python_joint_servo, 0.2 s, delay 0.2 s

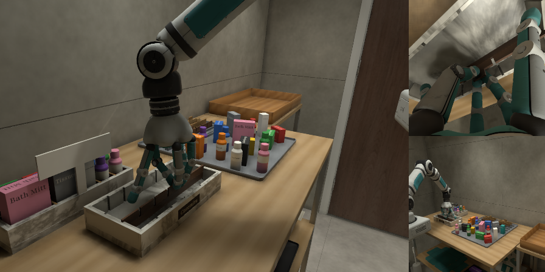R joints -19 52 81 4 56 -154, 616 208 61, -15 0 -99, -98 16 15, 1, tips 0 -6 145, 96 -32 142, 6 8 148, -5 8 147, -96 -32 142. Torso joints 721. Base. Camera 377 707 354, 32 -89 -32, -94 -35 5
arm.servo_j([-0.335, 0.905, 1.407, 0.063, 0.969, -2.686])
arm.gripper.move(0.001)
arm.move_thumb(0.000, -0.006, 0.145)
arm.move_index(0.096, -0.032, 0.142)
arm.move_middle(0.006, 0.008, 0.148)
arm.move_ring(-0.005, 0.008, 0.147)
arm.move_little(-0.096, -0.032, 0.142)
torso.move(0.721)
base.move(0.000, 0.000, 0.000)

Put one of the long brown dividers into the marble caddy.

arm.servo_j([-0.324, 0.950, 1.351, 0.089, 1.021, -2.709])
arm.move_thumb(-0.001, 0.007, 0.136)
arm.move_index(0.100, -0.032, 0.139)
arm.move_middle(-0.004, -0.007, 0.136)
arm.move_ring(0.008, -0.006, 0.135)
arm.move_little(-0.100, -0.032, 0.139)
